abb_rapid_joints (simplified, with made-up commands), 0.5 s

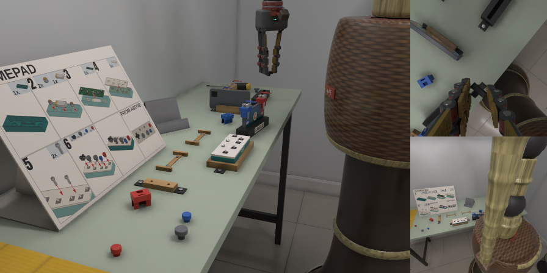R joints 43 8 47 111 -4 14 35, 306 -264 170, -1 -1 -100, -96 -27 1, 26. Torso joints 395. Base. Camera 587 939 382, -6 -94 -35, -100 6 0
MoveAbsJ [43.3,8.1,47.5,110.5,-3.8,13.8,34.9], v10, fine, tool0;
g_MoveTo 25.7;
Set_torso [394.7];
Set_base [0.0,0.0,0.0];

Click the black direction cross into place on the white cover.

MoveAbsJ [21.6,5.6,47.8,113.5,-1.1,13.2,52.7], v300, fine, tool0;
g_MoveTo 0.0;
Set_base [-0.1,-0.2,0.0];
